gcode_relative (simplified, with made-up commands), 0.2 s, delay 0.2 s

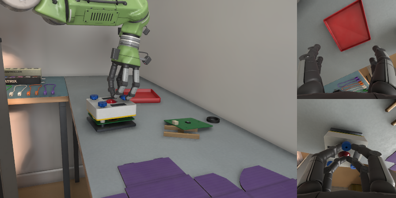R 384 115 93, -12 -17 -98, 80 -59 0, 20, tips 19 -18 146, 18 18 146, -18 4 146, -18 -7 146. L 298 445 170, 0 0 -100, 0 -100 0, 126, tips 18 74 147, 18 -74 147, -18 -74 147, -18 74 147. Base. Camera 632 -545 270, -22 94 -26, 97 24 4

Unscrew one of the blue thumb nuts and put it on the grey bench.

T1 G91 G1 X-5.2 Y3.8 Z0.1 A-0.1 B0.0 C-23.1 S25.8
T1 M100 (thumb) 0.0 -2.4 -0.1
T1 M100 (index) 0.0 2.1 0.3
T1 M100 (middle) 0.0 2.3 0.3
T1 M100 (ring) 0.0 -2.2 0.3
